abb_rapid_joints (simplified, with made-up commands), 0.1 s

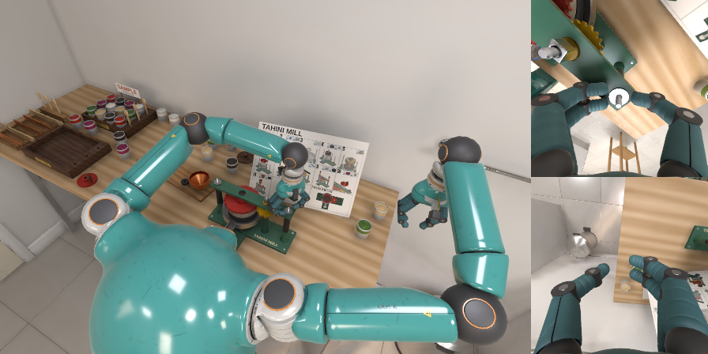R joints 103 98 -65 93 109 -111 -76, 400 -450 312, 0 0 -100, -15 99 0, 27, tips 0 -23 146, 12 21 146, -12 22 147. L joints 117 23 -78 87 -74 87 43, 383 -108 176, 0 -1 -100, 70 -71 0, 28, tips 0 23 130, 12 -22 130, -12 -22 131. Torso joints 470. Base. Camera -187 -289 926, 64 30 -71, 45 -89 3
T_ROB_R: MoveAbsJ [102.7,98.4,-64.6,92.5,108.8,-111.3,-76.4], v10, fine, tool0;
T_ROB_R: g_MoveTo 27.1;
T_ROB_R: Set_thumb [0.0,-22.8,145.6];
T_ROB_R: Set_index [11.5,21.1,146.2];
T_ROB_R: Set_middle [-11.5,21.8,146.7];
T_ROB_L: MoveAbsJ [117.1,22.6,-77.6,87.1,-73.7,86.9,43.4], v10, fine, tool0;
T_ROB_L: g_MoveTo 28.1;
T_ROB_L: Set_thumb [0.0,23.3,129.7];
T_ROB_L: Set_index [11.5,-21.7,130.3];
T_ROB_L: Set_middle [-11.5,-22.1,130.8];
Set_torso [469.9];
Set_base [0.0,0.0,0.0];

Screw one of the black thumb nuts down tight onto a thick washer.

T_ROB_R: g_MoveTo 27.2;
T_ROB_R: Set_thumb [0.0,-23.2,145.5];
T_ROB_R: Set_index [11.5,21.3,146.2];
T_ROB_R: Set_middle [-11.5,21.7,146.7];
T_ROB_L: MoveAbsJ [118.4,22.9,-76.6,86.2,-72.3,88.3,42.9], v100, fine, tool0;
T_ROB_L: g_MoveTo 27.8;
T_ROB_L: Set_thumb [0.0,23.2,129.8];
T_ROB_L: Set_index [11.5,-21.6,130.2];
T_ROB_L: Set_middle [-11.5,-21.8,130.9];
